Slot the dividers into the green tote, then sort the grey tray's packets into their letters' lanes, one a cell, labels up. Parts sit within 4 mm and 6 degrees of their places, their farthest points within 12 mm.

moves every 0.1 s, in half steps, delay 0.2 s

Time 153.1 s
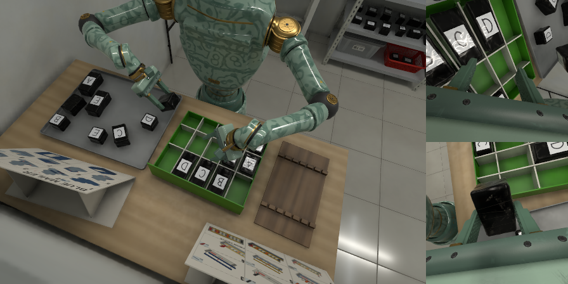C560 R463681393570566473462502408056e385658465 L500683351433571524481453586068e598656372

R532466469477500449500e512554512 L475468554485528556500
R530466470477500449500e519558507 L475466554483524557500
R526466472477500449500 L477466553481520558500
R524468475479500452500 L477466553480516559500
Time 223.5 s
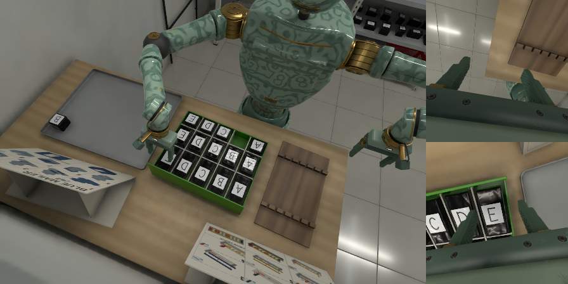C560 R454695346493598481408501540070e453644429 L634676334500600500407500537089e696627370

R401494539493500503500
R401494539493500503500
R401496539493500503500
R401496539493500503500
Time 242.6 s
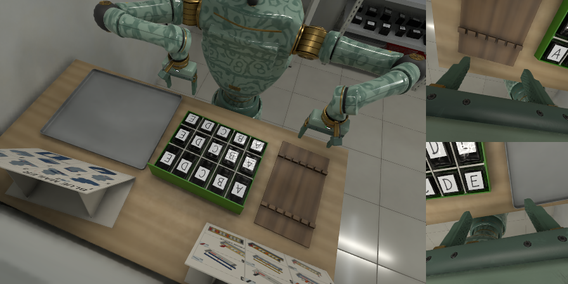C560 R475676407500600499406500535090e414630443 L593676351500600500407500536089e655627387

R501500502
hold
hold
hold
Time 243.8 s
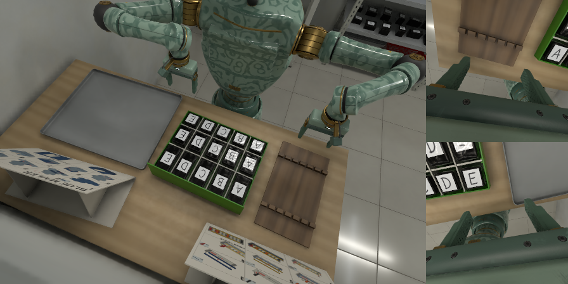C560 R476676408500600500407500536090e414630443 L593676351500600500407500536089e655627387

done
